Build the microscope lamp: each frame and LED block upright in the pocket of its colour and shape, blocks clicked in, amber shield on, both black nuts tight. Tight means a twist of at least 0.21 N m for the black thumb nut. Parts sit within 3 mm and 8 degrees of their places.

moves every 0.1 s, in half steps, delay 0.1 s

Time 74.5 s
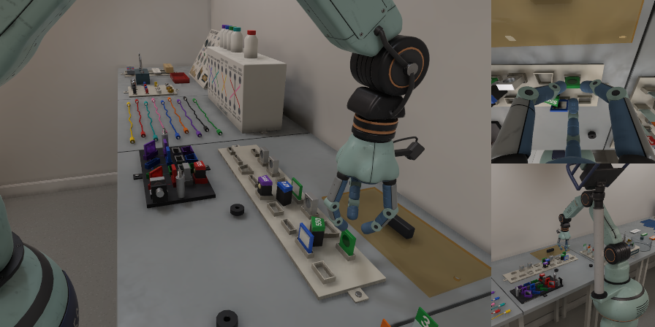C526 R546579361500600500480500402027t500479647i518511646m482511647e478465343

R501520503t500505500i496497500m504497500
R502538505
R500538504t500505500m504497500
R499524502500502500500t500505500i496498500m505497500
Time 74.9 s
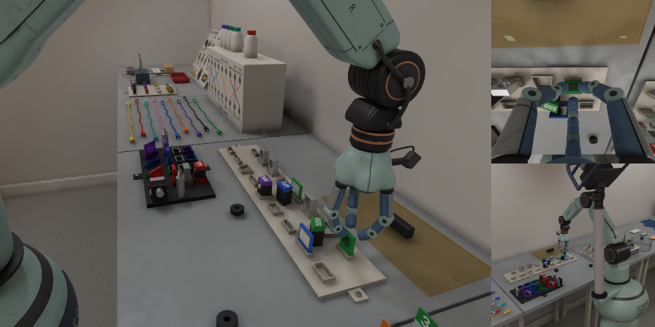C526 R546584362500600500480500402019t500483647i515509647m485509647e480467344

R500512500t500505500i496498500
Rt500505500i496498500m505497500
Rt500505500i495497500m501500500
Rt500500499i495497500
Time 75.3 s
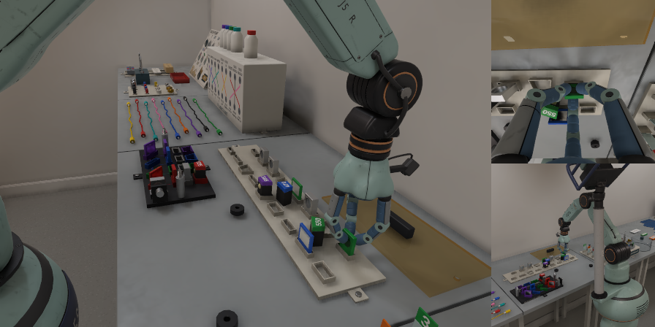C526 R546586362500600500479500402011t500488647i512507647m488507647e481469344

Rt500499499i495497499
Ri494497499
Rt500501500i497499499m503498499
Rt500508497i489495494m512493494
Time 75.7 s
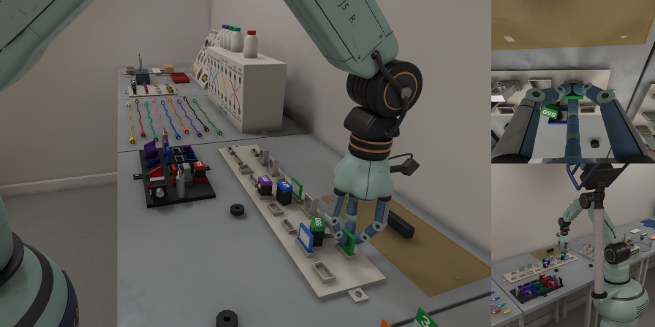C526 R546586362500600500479500402009t500487646i509504647m487508648e481469344

Rt500515492i482490487m520489487
Rt500519489i476487481m526486482
R500496500t500516490i478490483
R500478500t500516491
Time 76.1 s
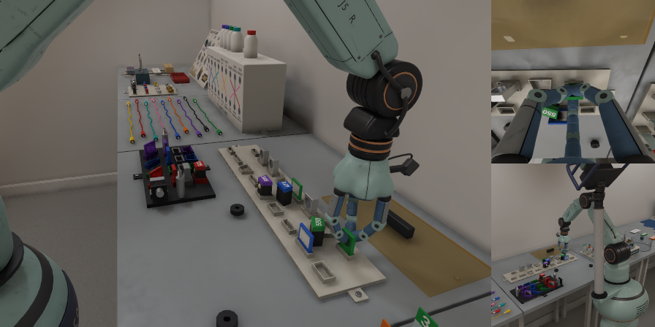C526 R546586362500600500479500402002t500492645i506501645m489506646e481469344

R500454500500496500500i479490484m525486482
R495428504500484500500
R485416510500468500500
R462432529499448502500
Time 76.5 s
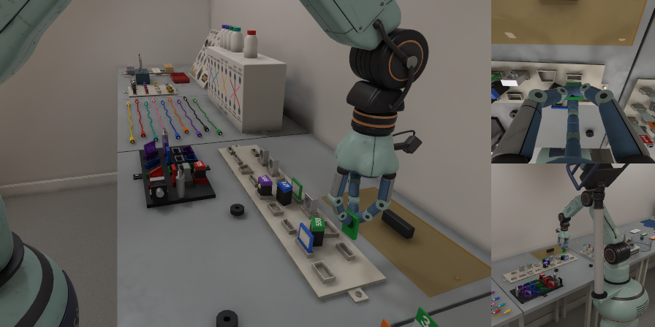C526 R545574362500600500488500401002t500492645i506501645m489507646e477464343

R440458549499434502500i478491485m524485482
R429480562499428502500
R423494563499426502500
R421500562499426502500
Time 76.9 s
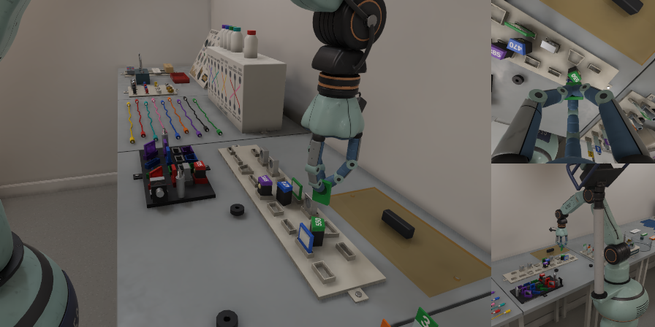C526 R532566373500600499537499407002t500492645i506501645m489506646e466456345

R421500562499428502500
R421500562499428502500
R420500564499426502500
R423500563499426502500
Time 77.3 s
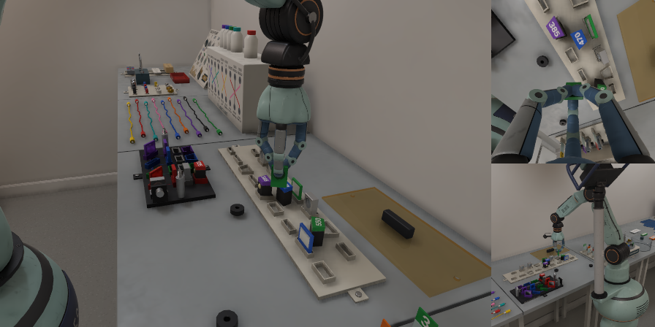C526 R514567386501600498580498441002t500492645i506501645m489506646e457452348

R421500562499426502500i478492485
R421500562499428502500
R421500562499428502500
R421500562499426502500
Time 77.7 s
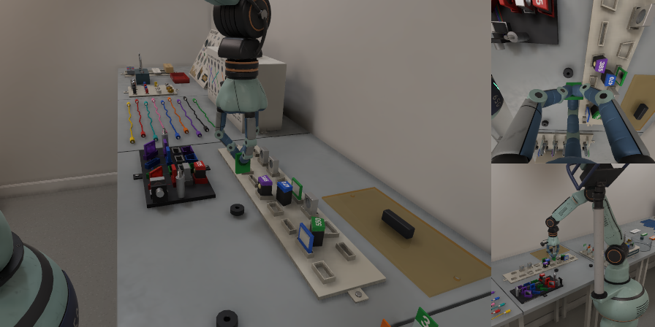C526 R496566399502600497600498493002t500492645i506502645m489506646e450449352

R421500562500426500500
R423500563500428500500
R423500563499428502500
R421500562499428502500
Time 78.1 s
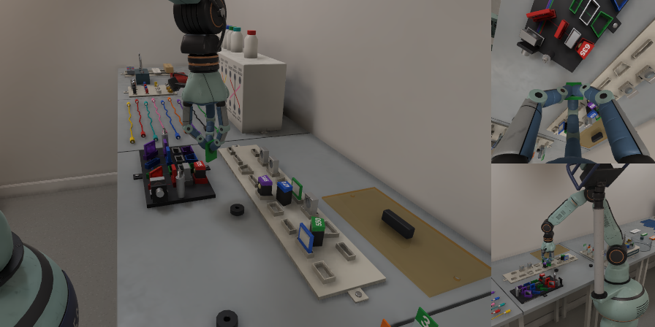C526 R479567413504600497588497547002t500492645i506502645m489506646e444448356

R421500562502426501500i478493485m524484482
R421504562502426501500
R426512558500430500500
R442532546500436500500
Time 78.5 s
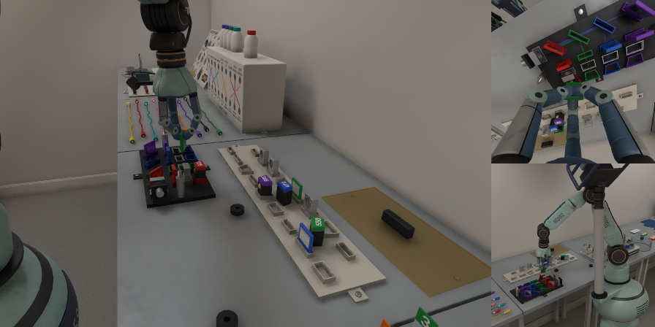C526 R461567426506600500550498587002t500492645i506502645m488506646e439449361

R461548531502446501500
R483538516502470501500
R495520504502490501500
R501508498
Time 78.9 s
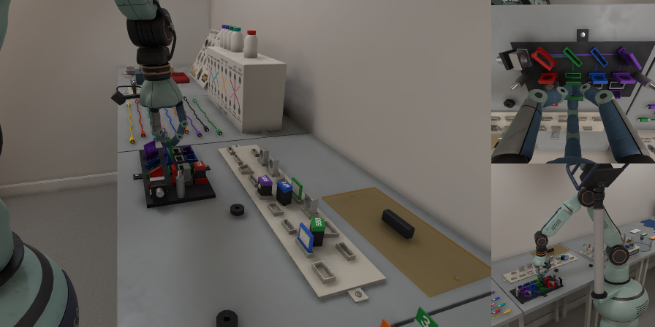C526 R454575432506600501520497598002t500492645i506502645m488506646e437452369

Ri477494485
R500500500
hold
hold
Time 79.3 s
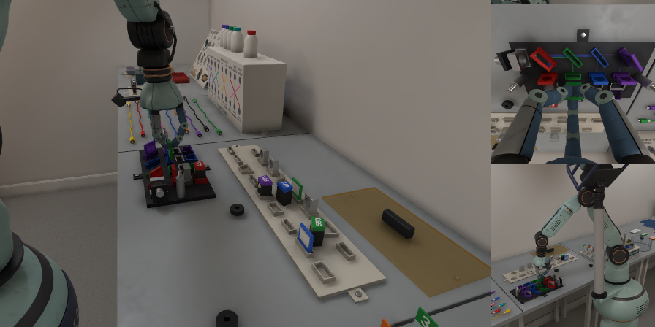C526 R454576431505600502519497598002t500492645i506502645m488506647e438452369

hold
R501514498
R501528498500502500500
R500532500
R498528499
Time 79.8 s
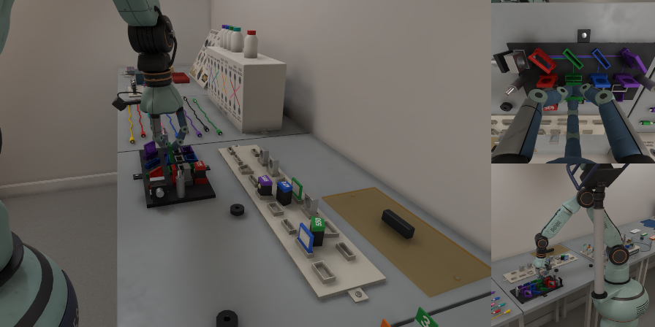C526 R454579431505600502520497598002t500492645i506502645m488506647e438454371

R498522499
R500520500
R500518500i477495485m525484481
R500516500
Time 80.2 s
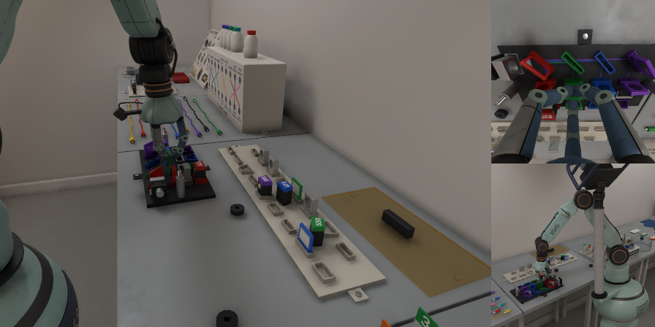C526 R454583431505600502520497598002t500492645i506502645m488506647e439456374

R500516500i479489484m525486483
R500516500
R500516500
R500514500
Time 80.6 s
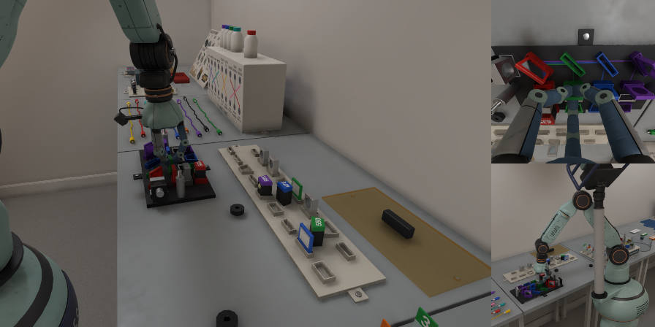C526 R454586431505600502520497598002t500492645i506502645m489506646e440457376

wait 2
R500506500t500508496i489494493m513493493
R500498500t500501500i499500500m501500500
R500498500t500498500i502501500m498501500
R500498500t500496500i503502500m497502500
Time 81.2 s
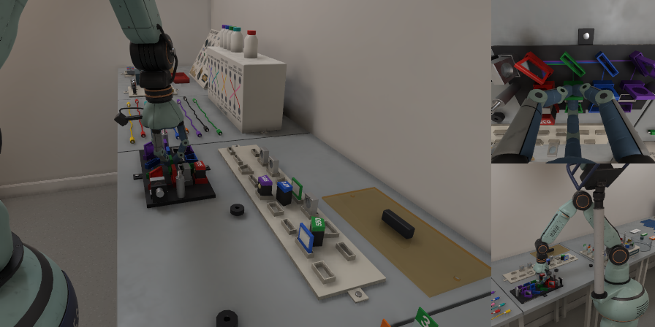C526 R454586431505600502520497598003t500492645i506502645m488507647e440457376

R500498500t500490500i511507500m492505499
R500492500t500479501i518512501m484510499
R500474500t500482501m488507500
R504454497t500489501m494504501
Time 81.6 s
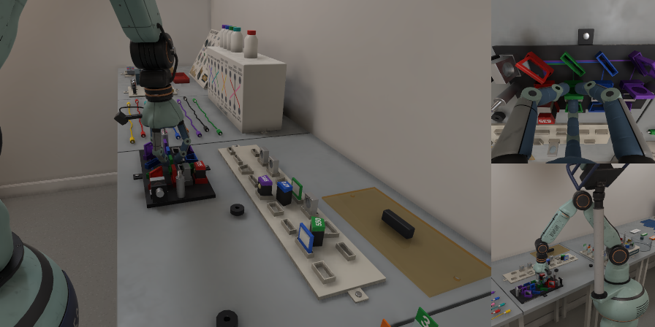C526 R454586431505600502520497598023t500481646i515507646m480512646e439457375

R524440488m499500500
R549440476499502502500
R572460463
R585484455499502502500i500501500
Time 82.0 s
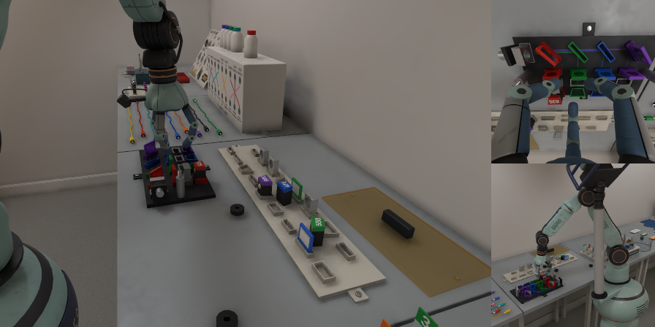C526 R459574429505600502521497598044t500470647i526514647m474515647e439452367

R591498453
R591500453499502502500
R591500453
R591502453497502501500
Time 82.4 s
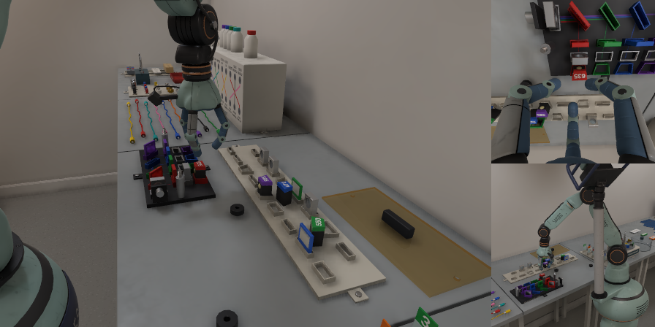C526 R478572419503600502522498598044t500470647i526515647m474515646e446451361

R591502453
R592500454
R591500453500502500500
R588502454
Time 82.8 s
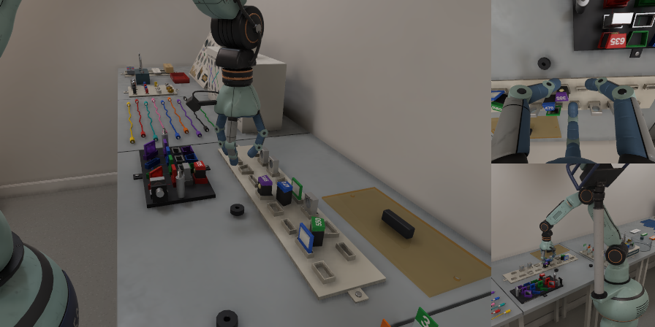C526 R499572409502600501523499597044t500470647i526515647m474515646e454454359

R591500453497502501500
R590500455
R592502454500502500500
R588508454500502500500
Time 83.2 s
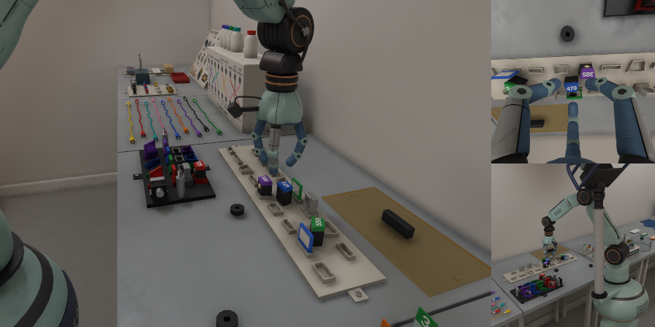C526 R519572400500600500524500597044t500470647i526515647m474515646e463458357

R575522461
R558536472500502500500
R531532485
R510520494
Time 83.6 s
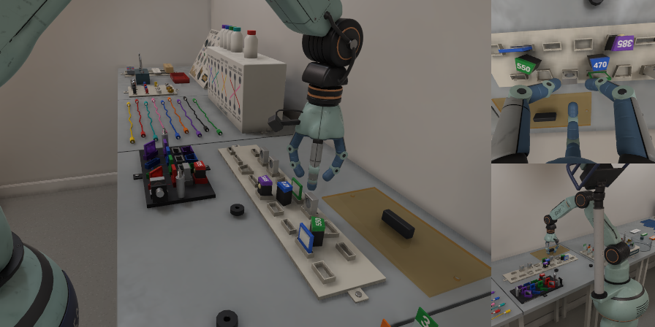C526 R536576392499600501525500597044t500470647i526515647m474515646e473465356

hold
hold
R500500500
hold
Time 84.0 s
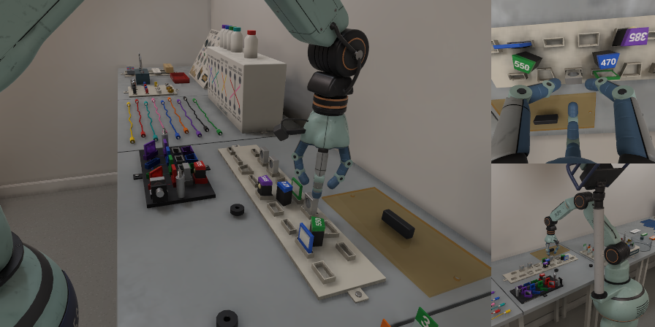C526 R537579391500600500526500597044t500470647i526515647m474515646e475467356

hold
R500516500t500506500i496497500m504498500
R500532500
R500534500t500506500i496497500
R500524500t500506500i496497500m504498500
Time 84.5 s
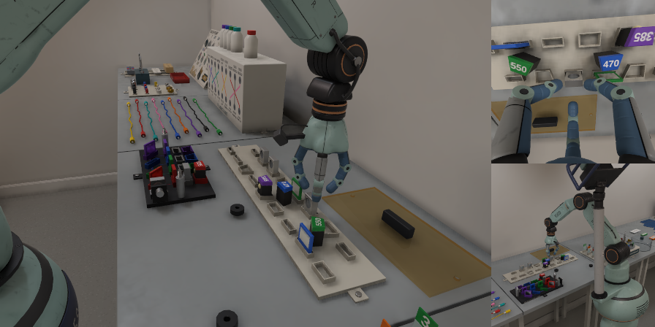C526 R537582391500600500526500597038t500474647i523513647m476514646e476468357

R500512500t500501500i499500500m504498500
Rm504498500
Ri500499499m504498500
Rm504498500
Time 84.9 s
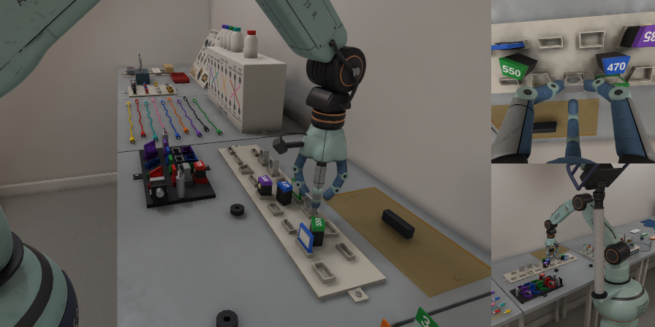C526 R537585391500600500526500597033t500476647i522514647m480511646e477470357

Rm504498500
Rm504498500
Rm504498500
Rm504497500
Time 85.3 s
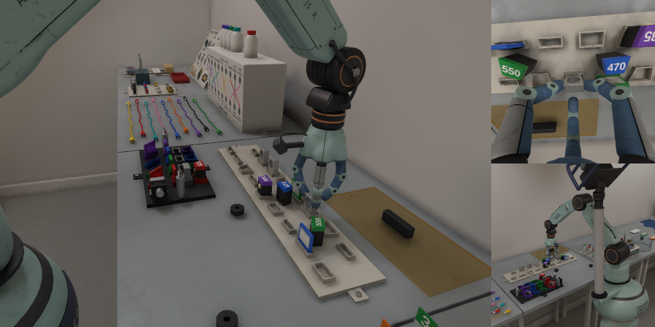C526 R537586391500600500526500597030t500476647i523513647m485509646e477470357

Rm504497500
Rm504497500
Rm504498500
Rm505498500
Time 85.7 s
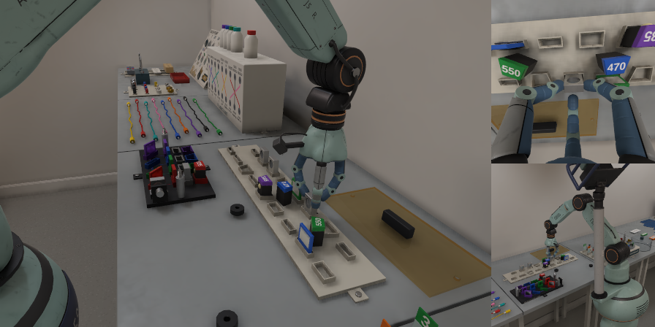C526 R537586391500600500526500597026t500476647i523513647m489506647e477470357

Rm505498500
Rm505497500
Rt500503499i498499500m502499499
Rt500507497i494496497m505497496
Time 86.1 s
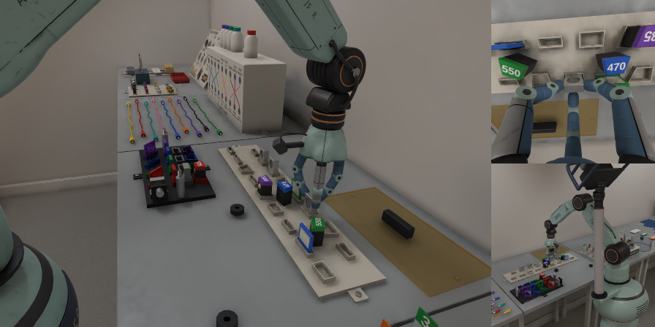C526 R537586391500600500526500597023t500476647i523513647m494504647e477470357

Rt500509497i491495497m506496495
Rt500507497i492494496
R500496500t500507498
R500476500t500504499i495495498m502499499
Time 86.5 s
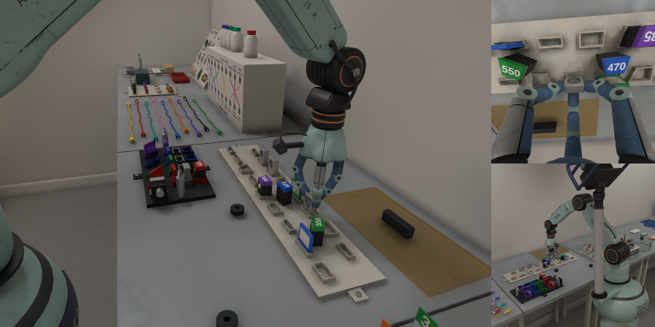C526 R537586391500600500526500597019t500478646i521514646m497502645e477470357

R499452502
R493426505t500505498
R483414511
R455432528499500502500
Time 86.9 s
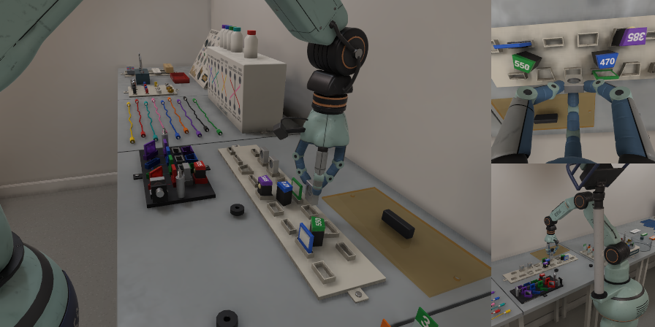C526 R537578391500600501526499597019t500477647i521514646m496502645e473465356

R428462546
R414484554499500502500t500506498i494493497m504498498
R411494557499500502500i493493497m504498497
R411498557t500507498i493492497m505498497
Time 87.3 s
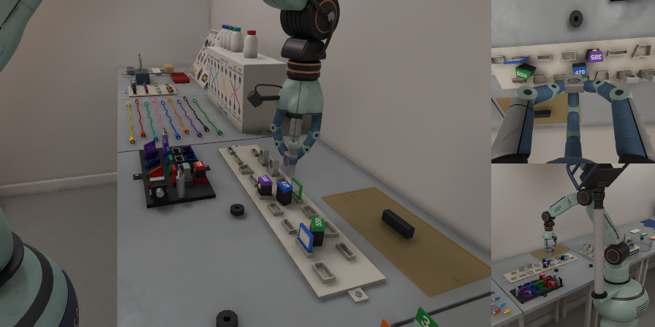C526 R522566400500600500526500597019t500478647i521514646m496503645e463458356

R412500555
R411500557501500503500m504498498
R412500555500500504500
R414500556
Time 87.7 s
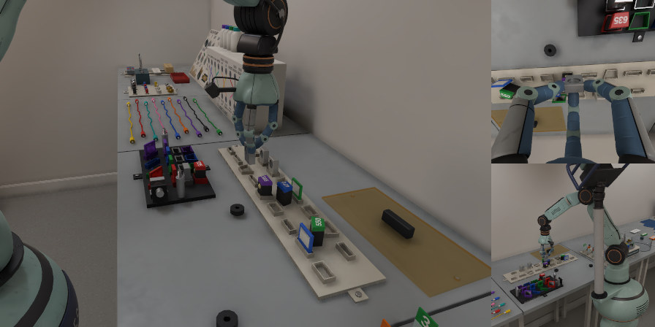C526 R503566412499600499526501597018t500478647i522513646m497503645e455454359

R413500558
R411500557
R411502557501500503500
R414508556
